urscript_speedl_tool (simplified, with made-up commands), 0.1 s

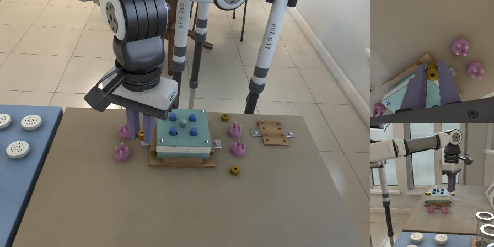R -48 388 372, 0 100 0, -93 1 37, 16. Base. Camera 489, 6 69 72, 100 -8 0

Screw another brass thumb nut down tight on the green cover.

speedl(in_tool([-0.073, -0.076, -0.020, -0.01, 0.01, -1.45]), a=5)
rq_move(230)
set_base([0.000, 0.000, 0.00])
